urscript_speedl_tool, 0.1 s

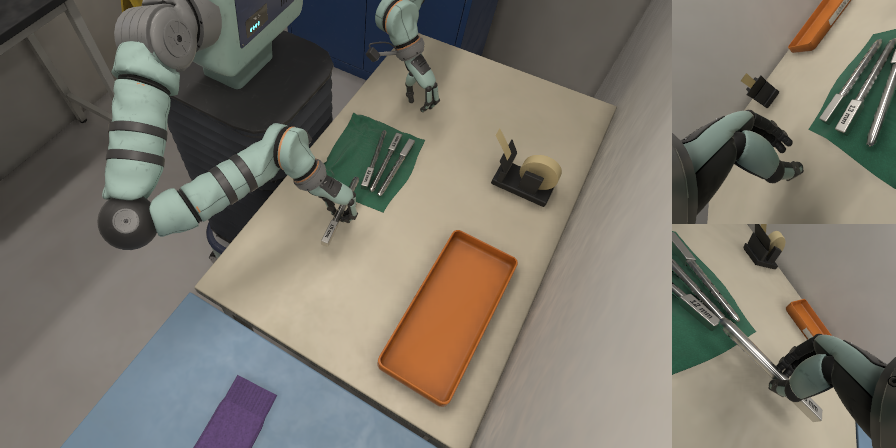R -1 832 539, 0 100 0, 93 0 -36, 8, tips 13 30 104, 18 51 105, 4 51 105. L 187 818 838, 0 100 0, -74 0 67, 24, tips 13 -21 105, 18 -57 105, 4 -58 105. Base. Camera 883, -1 85 52, 100 1 0

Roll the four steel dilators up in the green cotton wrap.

speedl(in_tool([-0.005, 0.003, 0.003, 0.01, 0.02, -0.01]), a=5) # right
rq_move(255) # right
set_thumb([0.000, 0.000, 0.000]) # right
set_index([0.000, 0.000, 0.000]) # right
set_middle([0.000, 0.000, 0.000]) # right
speedl(in_tool([0.196, -0.078, 0.016, -0.01, 0.00, -0.36]), a=5) # left
rq_move(178) # left
set_thumb([0.000, 0.000, 0.000]) # left
set_index([0.000, 0.000, 0.000]) # left
set_middle([0.000, 0.000, 0.000]) # left
set_base([0.000, 0.000, 0.00])
